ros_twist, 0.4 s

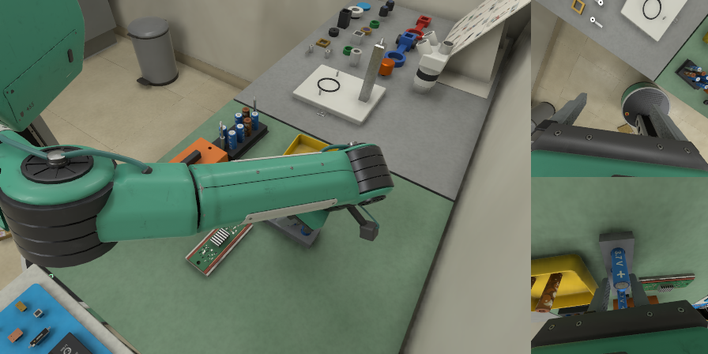R 676 -143 41, -48 14 -87, -29 -96 0, 33. L 479 403 305, 0 0 -100, 0 -100 0, 110. Camera 686 -494 582, -10 62 -78, 98 19 3

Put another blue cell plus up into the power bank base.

right_twist: {linear: {x: -0.009, y: 0.001, z: -0.014}, angular: {x: 0.01, y: 0.01, z: 0.00}}
right_gripper: {position: 0.034}
left_twist: {linear: {x: 0.000, y: 0.000, z: 0.000}, angular: {x: 0.00, y: 0.00, z: 0.00}}
left_gripper: {position: 0.110}
